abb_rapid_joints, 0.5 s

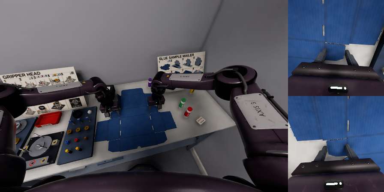R joints 92 15 -118 74 -61 11 141, 540 -76 14, -1 5 -100, -16 99 5, 61. L joints 88 45 -110 94 -66 -2 148, 488 217 14, 2 -5 -100, -17 98 -6, 61. Torso joints 767. Base. Head 0 49. Camera 133 2 625, 66 0 -75, 0 -100 0
T_ROB_R: MoveAbsJ [92.2,15.2,-118.3,74.0,-61.3,11.1,141.5], vmax, fine, tool0;
T_ROB_R: g_MoveTo 61.0;
T_ROB_L: MoveAbsJ [88.0,44.9,-109.7,94.0,-66.0,-1.7,148.3], vmax, fine, tool0;
T_ROB_L: g_MoveTo 61.0;
Set_torso [766.7];
Set_base [0.0,0.0,0.0];
Set_head [0.0,48.8];

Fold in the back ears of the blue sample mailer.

T_ROB_R: MoveAbsJ [93.7,16.8,-115.9,76.4,-62.3,12.4,142.0], vmax, fine, tool0;
T_ROB_R: g_MoveTo 59.8;
T_ROB_L: MoveAbsJ [89.5,46.4,-107.8,96.6,-67.4,-0.4,149.4], vmax, fine, tool0;
T_ROB_L: g_MoveTo 60.2;
Set_head [0.0,48.7];
